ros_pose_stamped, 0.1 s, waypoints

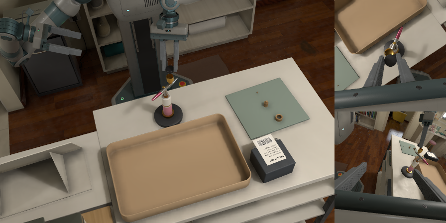R 347 -301 1155, 13 89 -44, 97 -4 22, 128. L 559 17 1128, 33 -15 -93, -41 -91 0, 33. Base. Camera 1557 -156 2189, -60 9 -80, 24 97 -8
right_pose: {position: {x: 0.3470, y: -0.3011, z: 1.1550}, orientation: {x: -0.568, y: -0.629, z: -0.443, w: 0.293}}
right_gripper: {position: 0.1280}
left_pose: {position: {x: 0.5591, y: 0.0173, z: 1.1275}, orientation: {x: 0.961, y: -0.205, z: 0.182, w: 0.038}}
left_gripper: {position: 0.0328}
base: {forward: 0.0000, left: 0.0000, turn_left: 0.000}

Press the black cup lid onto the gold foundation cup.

right_pose: {position: {x: 0.3472, y: -0.3003, z: 1.1551}, orientation: {x: -0.568, y: -0.629, z: -0.443, w: 0.293}}
left_pose: {position: {x: 0.5595, y: 0.0172, z: 1.1275}, orientation: {x: 0.962, y: -0.198, z: 0.182, w: 0.036}}
left_gripper: {position: 0.0000}
base: {forward: -0.0006, left: -0.0001, turn_left: 0.000}
